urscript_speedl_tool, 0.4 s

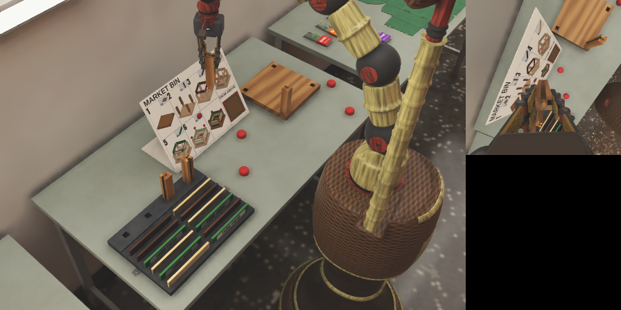R -79 1131 1437, -1 100 -1, 98 0 -18, 29. Base. Camera 2306, 0 75 67, 100 0 0

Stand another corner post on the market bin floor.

speedl(in_tool([0.234, 0.077, -0.030, -0.01, 0.00, 0.45]), a=5)
rq_move(220)
set_base([0.000, 0.000, 0.000])
